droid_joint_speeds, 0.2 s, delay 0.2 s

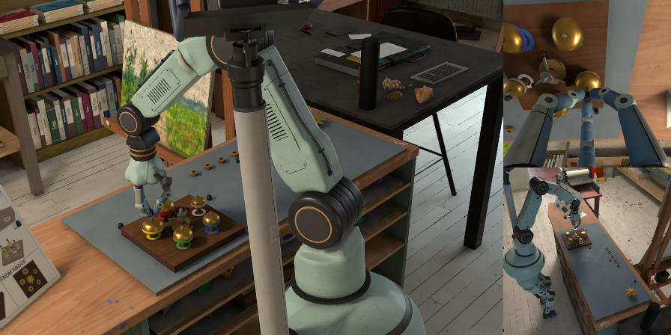R joints -16 19 109 -2 45 -40, 434 128 1010, 1 0 -100, 53 85 0, 10, tips 0 -13 146, 11 7 147, -12 7 146. Torso joints 302. Base. Camera -742 841 1877, 65 -58 -49, -68 -73 -3

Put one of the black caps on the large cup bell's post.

[0.00, 0.04, 0.03, 0.00, -0.07, 0.01, 1.00, 0.000, 0.000, 0.000, 0.000, 0.000, 0.000, 0.000, 0.000, 0.000, 0.000, 0.000, 0.000, 0.00]
